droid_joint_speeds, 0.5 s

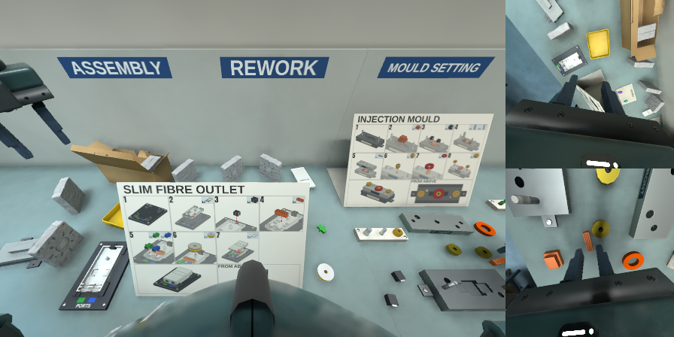R joints 109 93 -132 70 -82 68 -124, 305 -667 36, 1 1 -100, 98 18 1, 24. L joints 117 73 -91 103 -76 112 83, 392 382 326, 1 -1 -100, 77 -64 1, 45. Torso joints 441. Base. Head 0 43. Camera 112 0 524, 73 0 -68, 0 -100 0

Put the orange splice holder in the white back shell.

[-0.06, -0.04, -0.05, -0.03, 0.07, -0.09, -0.02, 0.78, 0.00, 0.00, 0.00, 0.00, 0.00, 0.00, 0.00, 0.59, 0.000, 0.000, 0.000, 0.000, 0.00, 0.00]
